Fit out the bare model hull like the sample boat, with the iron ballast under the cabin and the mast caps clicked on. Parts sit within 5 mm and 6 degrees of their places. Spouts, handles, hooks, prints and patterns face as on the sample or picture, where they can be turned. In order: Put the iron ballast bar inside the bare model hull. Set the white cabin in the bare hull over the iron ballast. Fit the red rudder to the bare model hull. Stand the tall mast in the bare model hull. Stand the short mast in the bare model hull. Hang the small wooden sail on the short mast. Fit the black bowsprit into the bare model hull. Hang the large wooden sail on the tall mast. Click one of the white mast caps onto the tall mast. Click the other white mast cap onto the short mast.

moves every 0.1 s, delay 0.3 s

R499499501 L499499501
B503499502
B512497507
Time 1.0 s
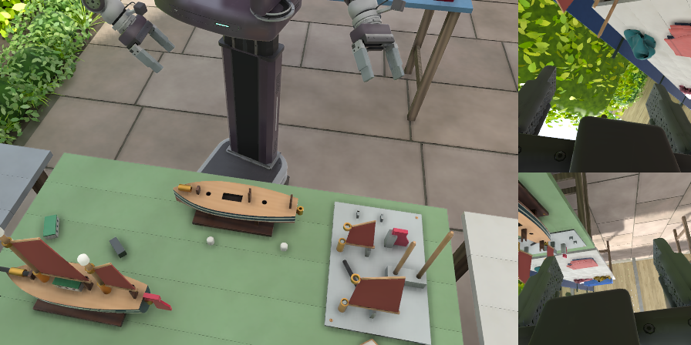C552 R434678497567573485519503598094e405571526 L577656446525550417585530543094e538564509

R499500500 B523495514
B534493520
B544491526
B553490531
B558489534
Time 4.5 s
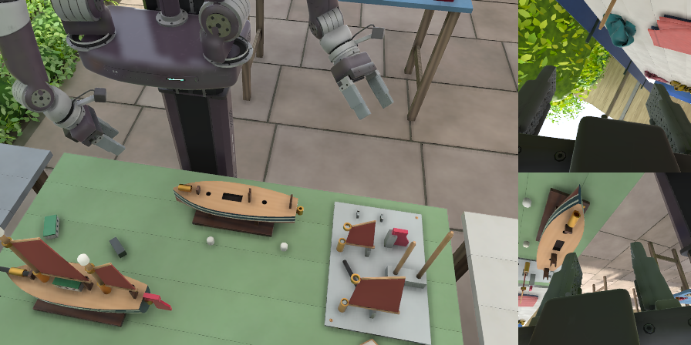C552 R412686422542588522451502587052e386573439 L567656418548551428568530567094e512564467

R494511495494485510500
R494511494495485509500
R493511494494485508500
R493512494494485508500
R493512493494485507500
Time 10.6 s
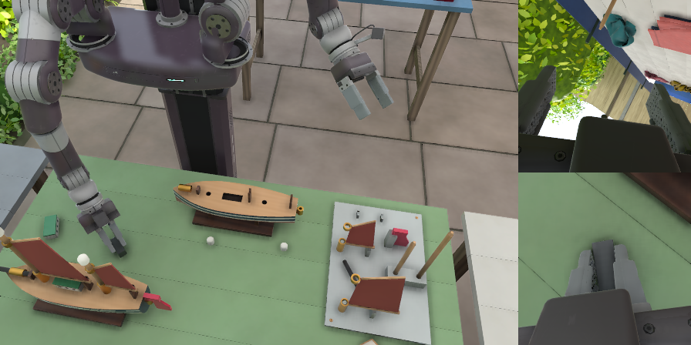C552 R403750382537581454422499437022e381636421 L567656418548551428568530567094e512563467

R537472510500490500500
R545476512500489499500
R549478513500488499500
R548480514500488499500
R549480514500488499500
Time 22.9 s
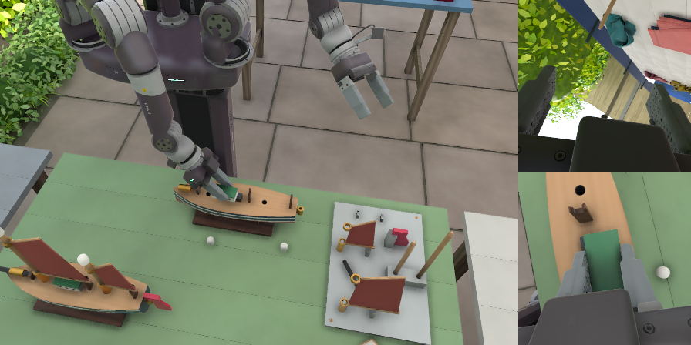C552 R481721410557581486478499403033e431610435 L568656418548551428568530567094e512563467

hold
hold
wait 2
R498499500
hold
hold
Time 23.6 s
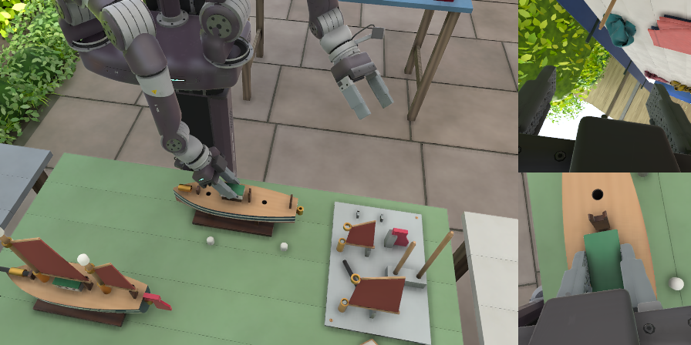C552 R484724412558581489482499402033e434613437 L568656418548550428568530567094e512563467

hold
R499500501
R498502501
R498504501500499500500
R499504501
R499504501
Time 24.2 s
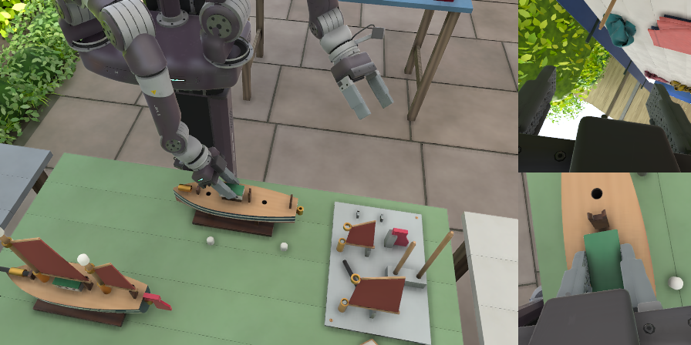C552 R484724412558581489482499402033e434613437 L568656418548550428568530567094e512563467

R499505501
R499505501
R499505501
R499503500500500500514
R499501500
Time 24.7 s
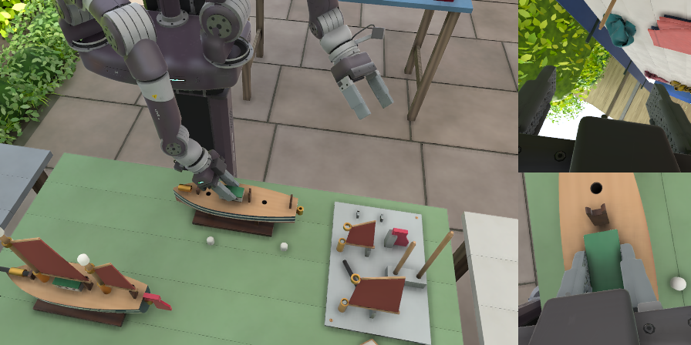C552 R484727412558581489483500402033e434615436 L568656418548551428568530567094e512563467

R499500501
hold
hold
hold
R494492501 L500502500499498502460
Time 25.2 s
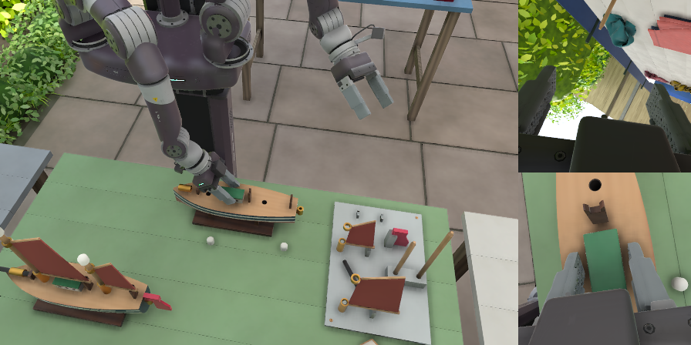C552 R484728412558581490483500402047e434617436 L568656418548551428568530567094e512563467

R488484502 L501505498499495504460
R482477502500502499500 L503509496498491507460
R476475502500505499500 L504512495497488510483
R470480499500510500500 L505514494496486510500
R465488496500514500500 L506515494496485510500
R463493495500516500500 L506516494496484510500
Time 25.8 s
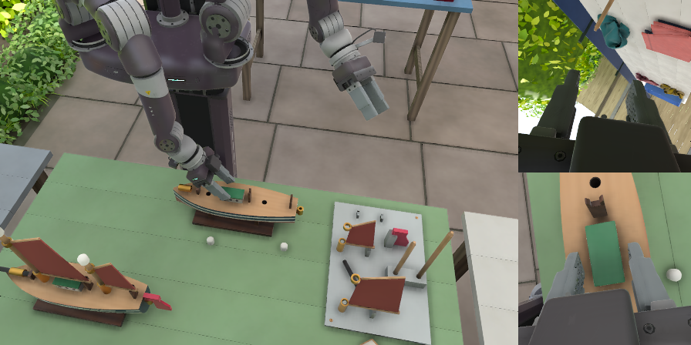C552 R479722413558581489481500402047e431611436 L569658417550552431561535571049e513564465

R461496495500517500500 L506516494496484510500
R461498496500517500500 L506516494495484510500
R461498498500517500500 L506516494495484509500
R460498499499517500500 L506515494495484508500
R460499500499517500500 L505515494495484508500
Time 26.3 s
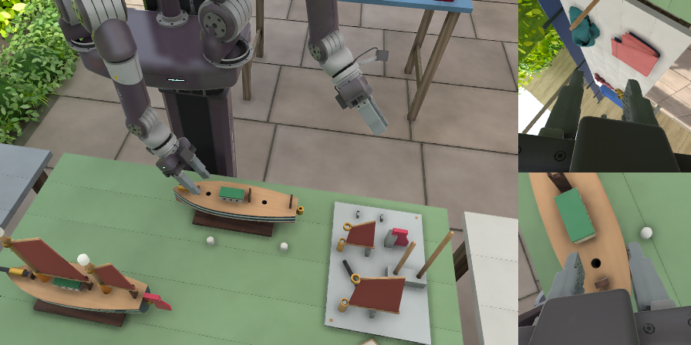C552 R460716411554580474457500410047e421602437 L572667413557558442531550581041e517569457

R460499500500517500500 L505515495495483508500
R460499500500517500500 L506515495495483508500
R460500501500517500500 L506515494495483508500
R460500502499517500500 L505514494494484507500
R460499503499517500500 L505513495494484506500
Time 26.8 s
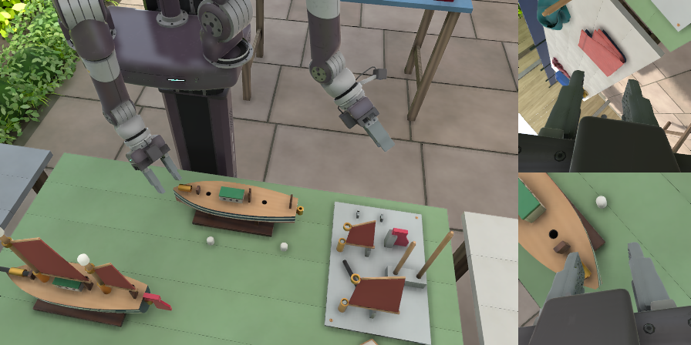C552 R439715410544580459431500427047e412601437 L576677409563563455496560580041e520575448

R460499503499517500500 L505513496494483506500
R459500504500517500500 L504513496493483506500
R459500504500517501500 L504513495493484506500
R459500504500518501500 L504513495493484506500
R460499504499518500500 L505512496492483505500
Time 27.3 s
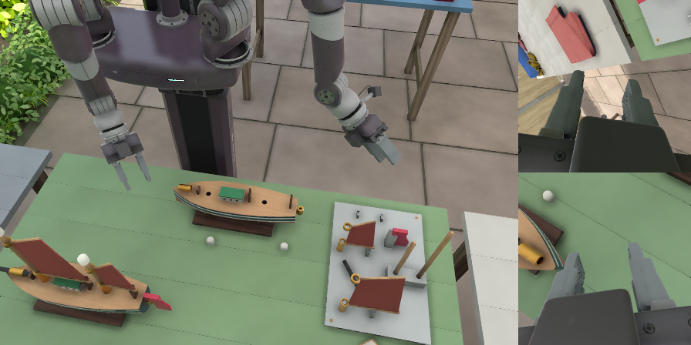C552 R418715411530579447412501452047e402601436 L580685405566568469464566566041e522581439

R460499505499517500500 L505512496492483505500
R459500506499517501500 L504512496492484505500
R459500506500517501500 L503512496492484505500
R459500506500517500500 L503512496492484505500
R459500506499518500500 L503511495491484504500
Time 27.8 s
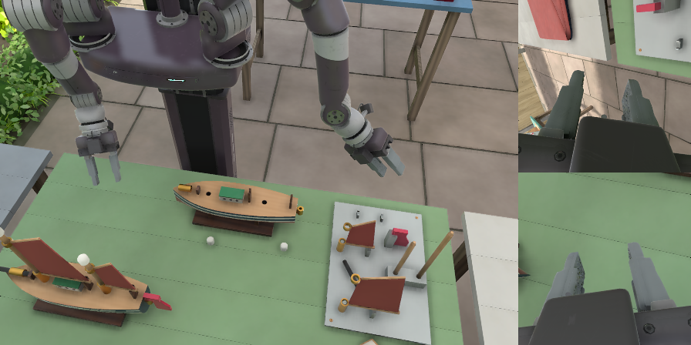C552 R397715413512579440402501482047e390602436 L583693402567572480439568541041e524587432

R459500507499518500500 L503511496491484504500
R459500507500517501500 L504511496491484504500
R459499508500517501500 L503511496491485504500
R461499507500517500500 L503510496490485504500
R464500506499515500500 L503510496490484504500
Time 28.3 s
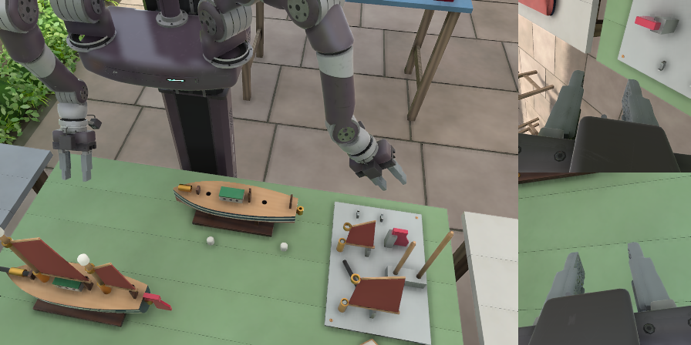C552 R375715416492579439401501513047e376603437 L585700399565575489425566508041e526594427

R470500505499512501500 L503510495490484504500
R479500505500509501500 L503511496490485504500
R488499503 L503510496490485504500
R496499502500502500500 L503510496490485504500
L503510495490485504500
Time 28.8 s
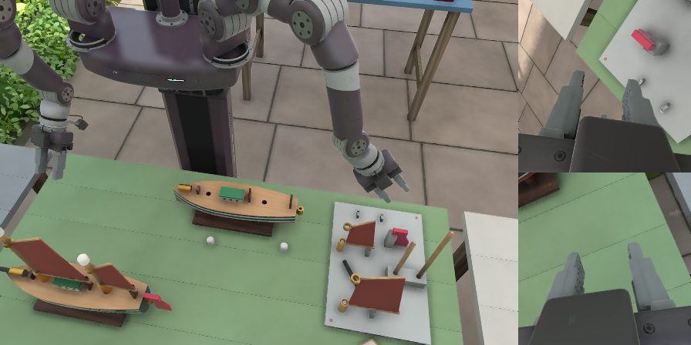C552 R356715419476578443408501540047e364603441 L587707396561579494423558474041e528600423

L503510496490484504500
L503510495489484504500
R499500501 L503510496489485504500
L503510496489485503500
L503509495489485503500
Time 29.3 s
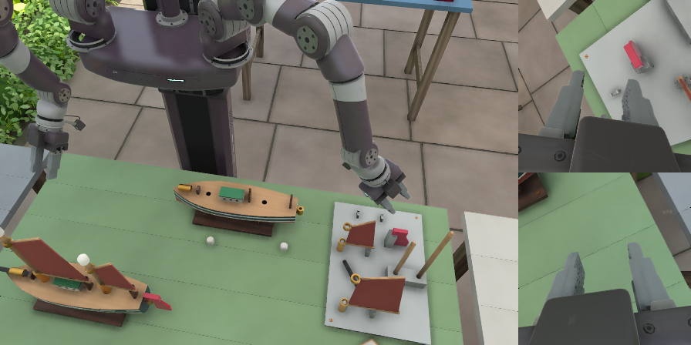C552 R353715419473579444410500544047e363602441 L589713393556582497432545442041e531606421

L502510496490485504500
L503510496489485504500
L503509495489485504500
L503509495489485504500
L503509496490486503500
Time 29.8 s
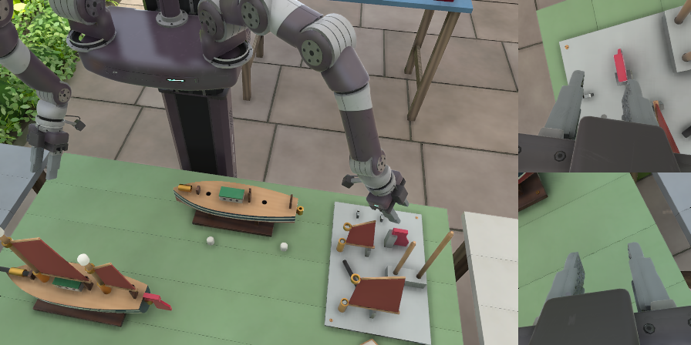C552 R353715419473579444410500544047e363602441 L591720390551586496451526417041e534613420

L503508497490487503500
L502506498492490503500
L501503499495493502500
L500501500
hold
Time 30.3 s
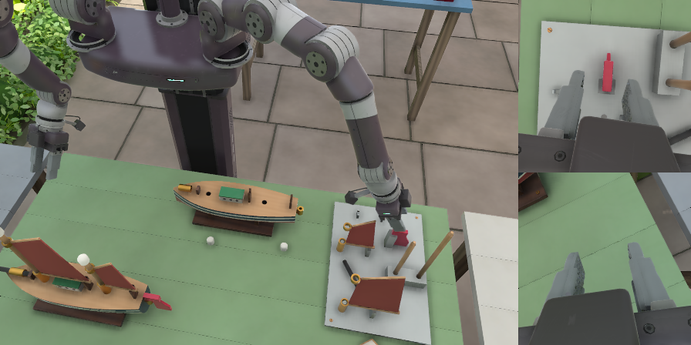C552 R353715419473579444410500544047e363602441 L593726387547588493475505403041e536619420

hold
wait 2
L499498502
L498497502
L498498502
hold
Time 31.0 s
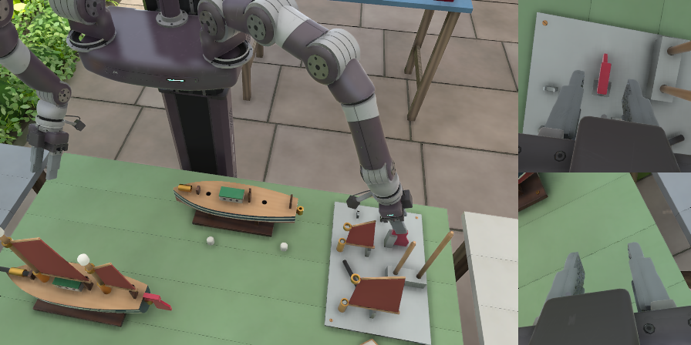C552 R353715419473579444410500544047e363603441 L594727386546589492481501402041e537620420

hold
L502503501
L505507500
L506510499
L507511499499500499500
L507512499
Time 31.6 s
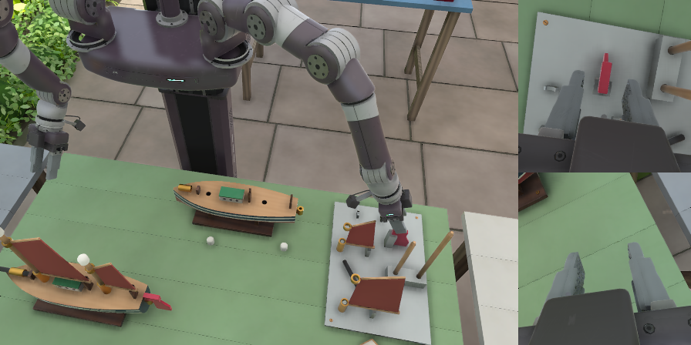C552 R353715419473579444410500544047e363602441 L594727387546589492481501402041e537621420

R499500502 L507512499
L506510499
L505509500
hold
L500500500
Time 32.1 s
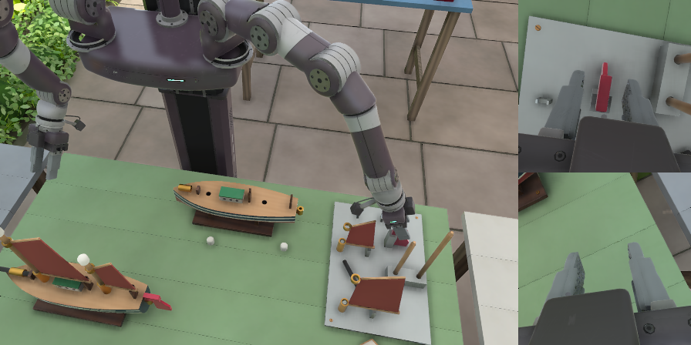C552 R353715419473579444410500544047e363603441 L598734386546588492481500402041e539629420

hold
L499499501499500500460
hold
L500498501500500500500
L500498501
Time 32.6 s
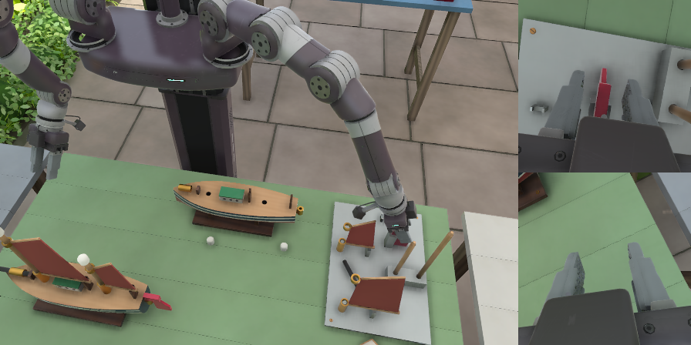C552 R353715419473579444410500544047e363603441 L599737385546588491481500402041e539633420

hold
hold
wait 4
L500491501
L500483501
L500475504
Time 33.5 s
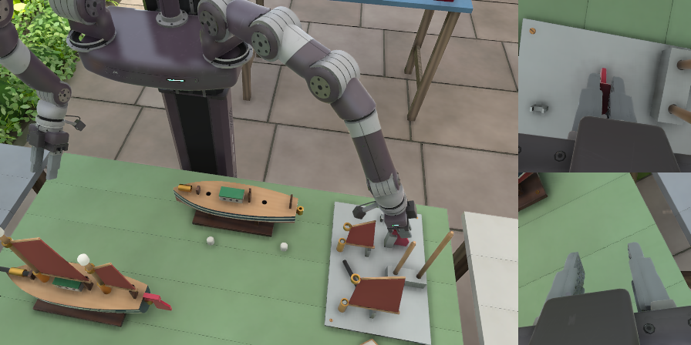C552 R353715419473579444410500544047e363603441 L599737385546588491481500402011e539633421

L498472510
L495476522
L489481532
L476487536500499500500
L465489532
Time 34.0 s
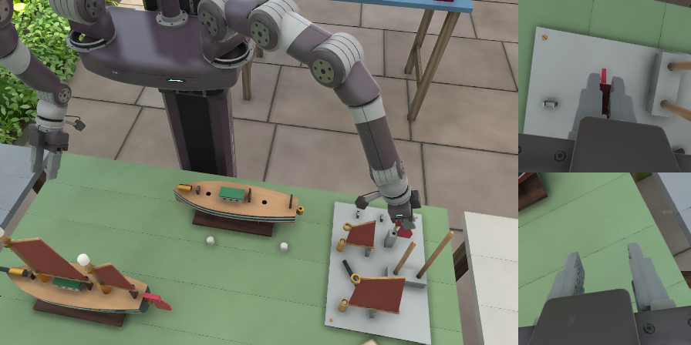C552 R353715419473579444410500544047e363603441 L600727387546588490481500402011e539623421

L456491522
L451493511501500500500
L449495501
L449496495500500499500
L449496492
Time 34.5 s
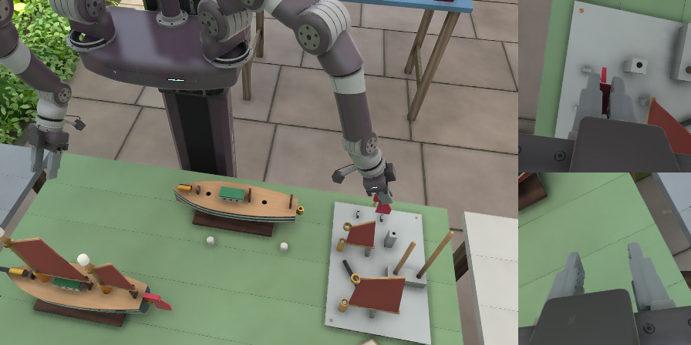C552 R353715420473579444410500544047e363603441 L583720402547588491481499402011e532610430

L449496491
L449498492
L450500495500500500500
L455503502
L464507509
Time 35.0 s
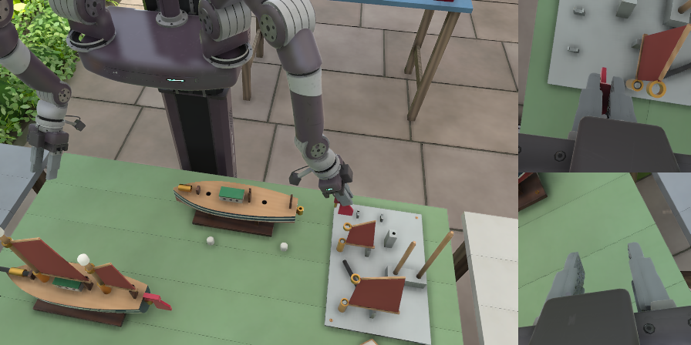C552 R353715419473579444410500544047e363603441 L556718399548587491482500402011e514604427

L476510513499500500500
L488511512
L495507507500500500500
L499502502
hold
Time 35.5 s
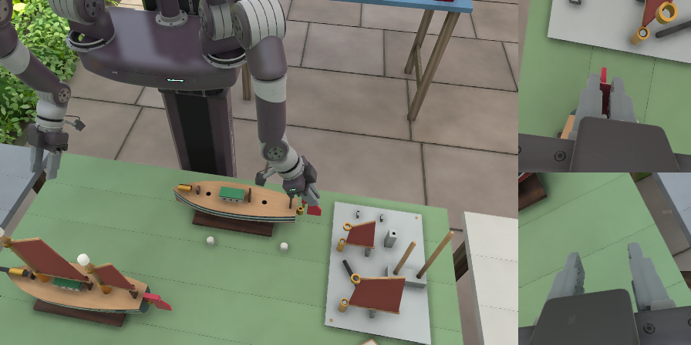C552 R353715420473579444410500544047e363603441 L537722402549587491482500402011e501605426

hold
hold
L499501501500500501500
L499504501500500502500
R500499501 L500505500
L500505500
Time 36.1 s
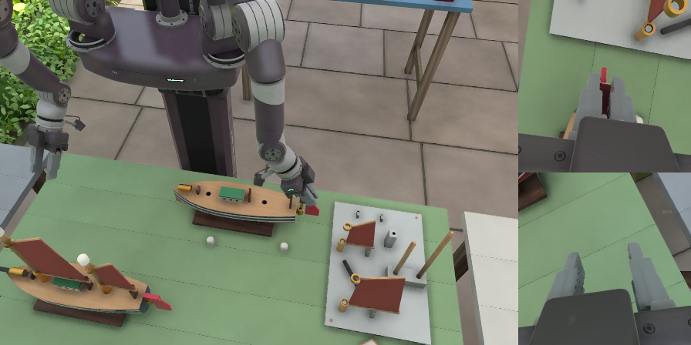C552 R353715419473579444410500544047e363603441 L536723402549587491482500402011e500606426

L500505501
L500505502
L500504501
L500504501
L500505501
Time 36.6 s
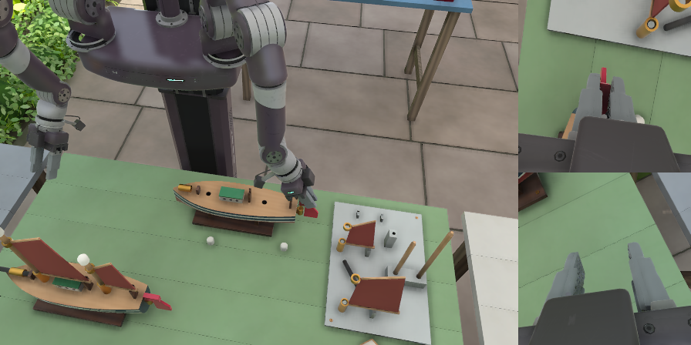C552 R353715419473579444410500544047e363603441 L536726402547588491482500402011e501609425

L500505501
L500504501
L500504501
L500505501
L500504501500500500514
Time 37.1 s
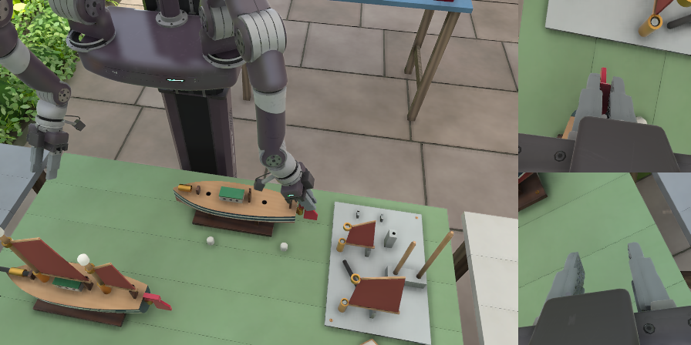C552 R353715419473579444410500544047e363603441 L536729402547588491482500402011e501612425

L500502501
hold
hold
hold
hold
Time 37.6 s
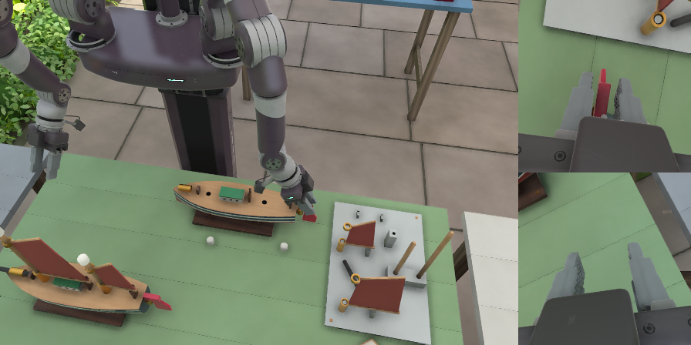C552 R353715419473579444410500544047e363603441 L536732402547588491482500402025e502614424

L496491502
L491483503500500500505
L489476503500501500500
L491473504500503499500
L501478507499507498500
L511487510499511496500
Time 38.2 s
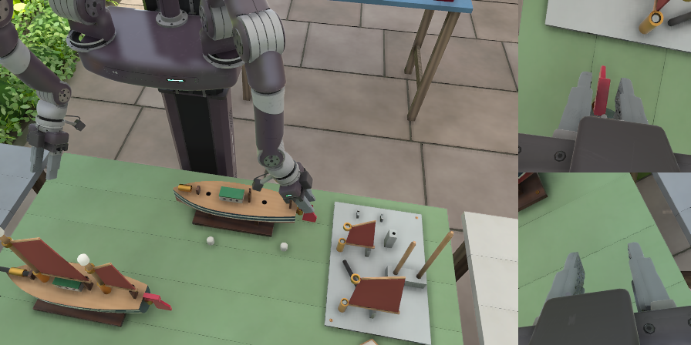C552 R353715419473579444410500544047e363603441 L535728403547588491482500402030e500611425

L515492515499514496500e507496523
L514494519499515496500e509497524
L511495523498515495500e509497524
Re500500501 L507495525498515495500e511498521
L503496524498515496500
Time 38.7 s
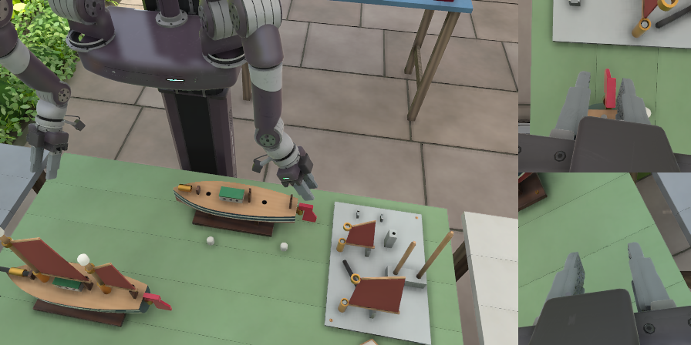C552 R353715420473579444410500544047e363603441 L536719407549585482466500406030e500603434

L502497522498514496500
L501497517498511497500
L500498512498508498500
L500499506499505499500
L500499502
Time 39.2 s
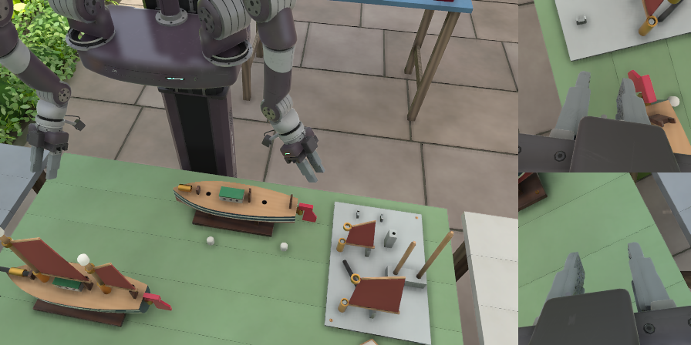C552 R353715420473579444410500544047e363603441 L540717420548581465442500419030e507601445

hold
hold
hold
hold
L500500501
hold
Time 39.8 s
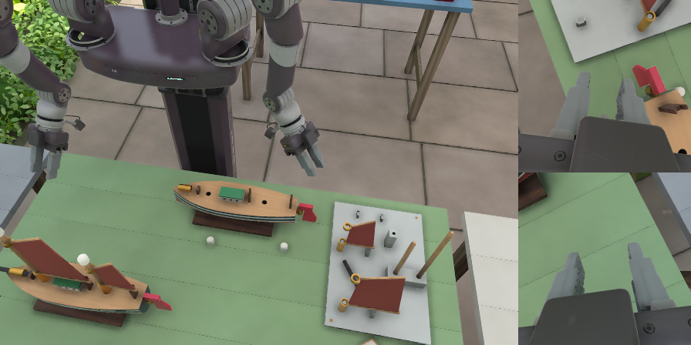C552 R353715420473579444410500544047e363603441 L540716423546579460435500424030e510601449

L500500500
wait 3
B498504497
B495512492
B492521487
B488530482
B485538477
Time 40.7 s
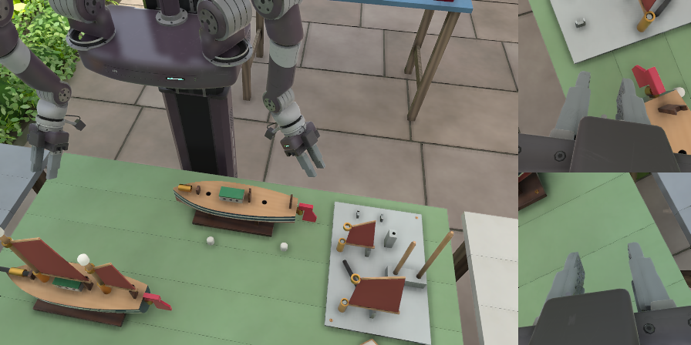C552 R353716420473579445411500545047e363603442 L540716422546579460435500424030e510602448

B483544473
B481550469
B479555465
B478559463
B477563461
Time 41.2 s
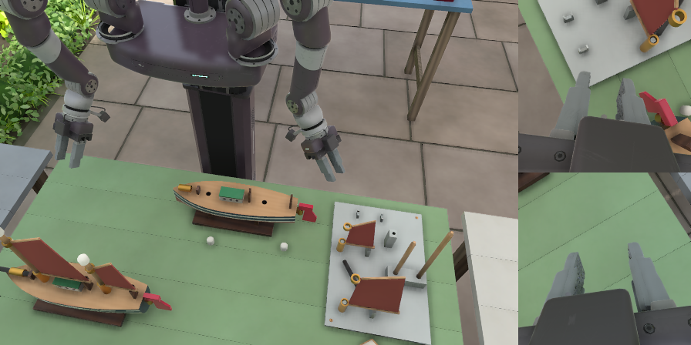C552 R368715431468579447414500552047e378602450 L555716417543579456429500430030e525602446

B476564460
B476564460
B477563461
B477561462
B478557464
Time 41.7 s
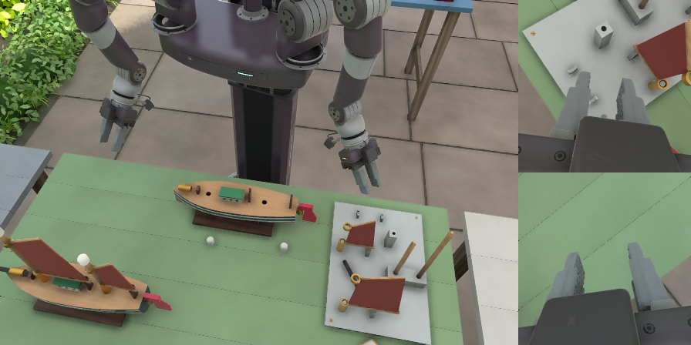C552 R395715447461578452423500564047e406603464 L578717406536579450419500441030e551602439

B480553467
B482547471
B484541475
B487534479
B490526483
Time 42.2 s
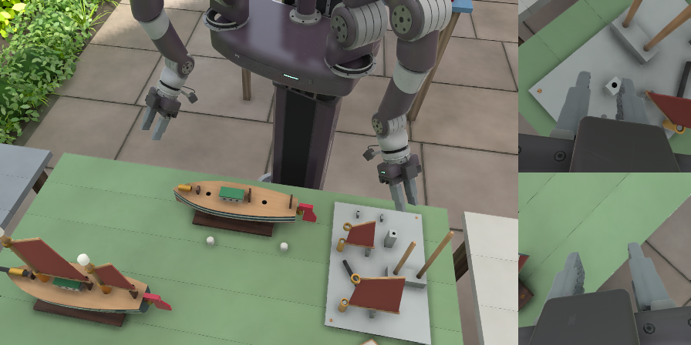C552 R422715458454578458432500574047e436603473 L598717392529579446412499453030e576602428

B493517489
B496509495
hold
hold
hold
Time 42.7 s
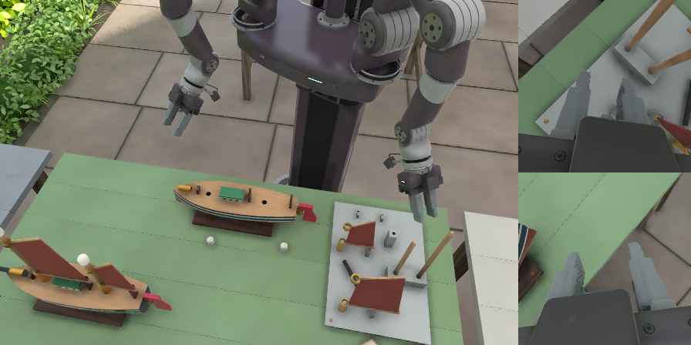C552 R435715461452578461437500578047e452603477 L606717384525579444409499458030e589602421

hold
hold
hold
hold
hold
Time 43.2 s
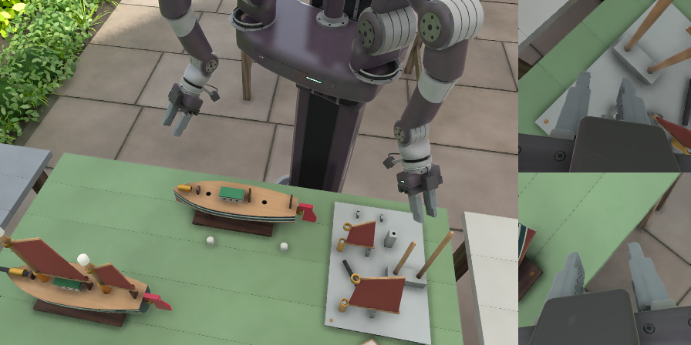C552 R435715461452579461437500578047e453603477 L606717384525579444409500458030e589602421

L499494496500501500515e500495497
L498487491
L498480485499502500500
L497475481499503499500
L497471478499503499500
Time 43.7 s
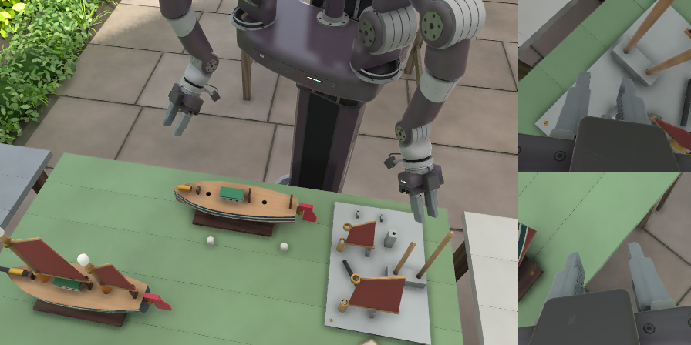C552 R435715461452579461437500578047e453602477 L606715383525579444409500459043e589601420

L497471478499503500500
L497472477499503500500
L497475477499503500500
L498482480499502500500
L500489485499501500500
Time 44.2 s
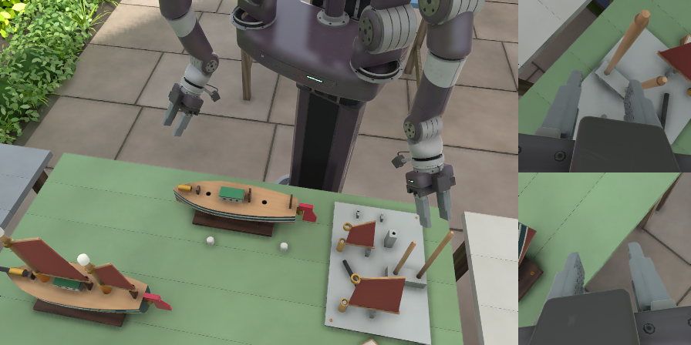C552 R435715461452579461437500578047e453603476 L604701372523578442407500464045e586590422

L500495492499501500500
hold
hold
hold
hold
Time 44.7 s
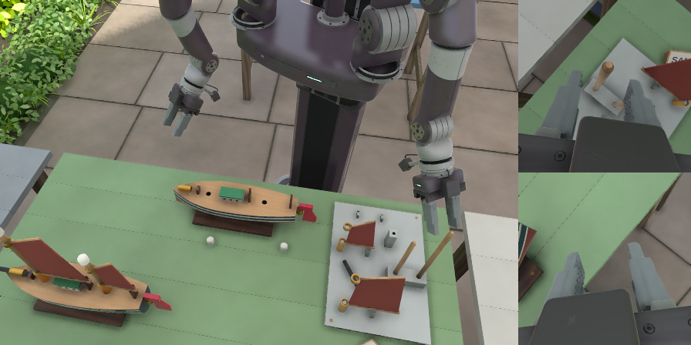C552 R435715461452579461437500578047e453603476 L603694363521577440406500466045e584585422

L502505497
L504511492
L505514489
L505516487
L505517487
L505517487
L504514489
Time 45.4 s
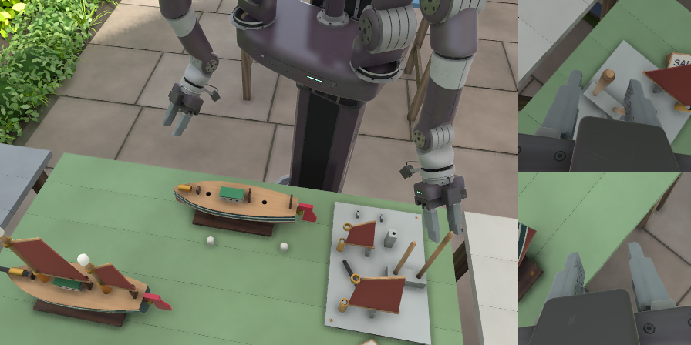C552 R435715461452579461437500578047e453603477 L605698360521577440406500467045e585589418

L504511492
L502505496
hold
hold
L500499502500500499460
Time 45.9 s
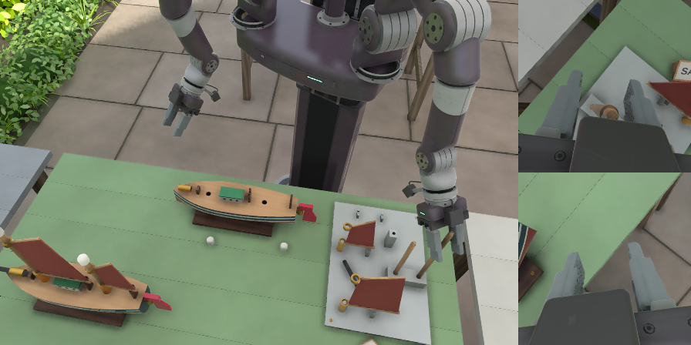C552 R435715461452579461437500578047e453603477 L607707353521577440406500467045e588598411

L500499501500500499460
L500500501500500500460
L500499501500500500484
hold
hold
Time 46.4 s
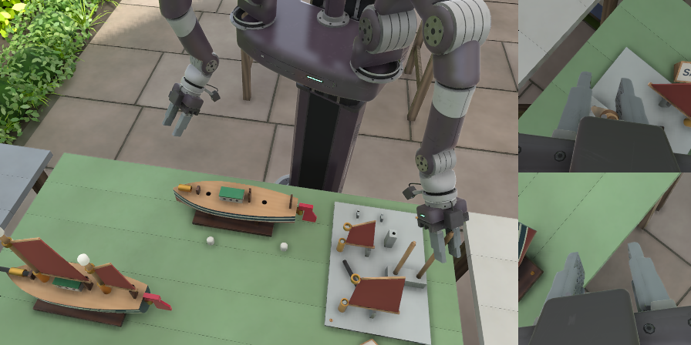C552 R435715461452579461437500578047e453603476 L607708353522577440406501467016e587598411

L500491501
L499482500
L495474499500502500500
L489470496500504500500
L476472492499507501500
L464479489500511501500
